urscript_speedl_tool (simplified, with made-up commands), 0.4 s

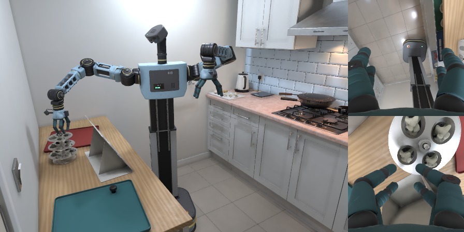R -690 537 1326, 0 100 0, 5 0 100, 30, tips 18 -23 131, 19 23 131, -19 22 131, -19 -23 131. L 170 300 1189, 0 100 0, -98 0 -20, 112, tips 19 66 131, 19 -66 131, -19 -66 131, -19 66 131. Base. Camera 760, -1 33 94, 100 3 0

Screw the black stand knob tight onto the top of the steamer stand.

right: speedl(in_tool([-0.002, -0.003, -0.001, 0.00, 0.00, 0.00]), a=5)
right: rq_move(186)
right: set_thumb([0.000, 0.000, 0.000])
right: set_index([0.000, 0.000, 0.000])
right: set_middle([0.000, 0.000, 0.000])
right: set_ring([0.000, 0.000, 0.000])
left: speedl(in_tool([0.002, -0.001, 0.001, 0.00, 0.01, 0.00]), a=5)
left: rq_move(0)
left: set_thumb([0.000, 0.000, 0.000])
left: set_index([0.000, 0.000, 0.000])
left: set_middle([0.000, 0.000, 0.000])
left: set_ring([0.000, 0.000, 0.000])
set_base([0.107, 0.032, 0.000])
